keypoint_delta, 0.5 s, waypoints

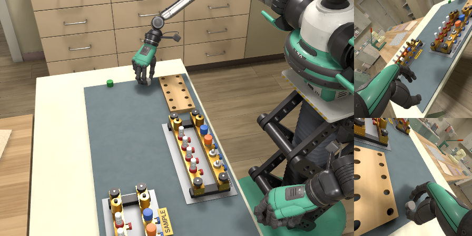R -121 914 1316, 0 100 -1, -53 -1 -85, 29, tips 15 26 124, 24 70 125, 6 70 125, -10 40 65, -21 39 59. L 231 776 550, 0 100 1, 98 0 -20, 42, tips 15 -18 124, 24 -75 126, 6 -75 125, -9 -40 66, -21 -39 60. Base. Camera 945, 0 65 76, 100 0 0

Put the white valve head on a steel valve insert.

R501503500492499488506499510t500504501i500491500m500493501r500500501l500500501 L500500500496500501505500499t500500500i499501500m500500500r500500500l500500500 B500500500
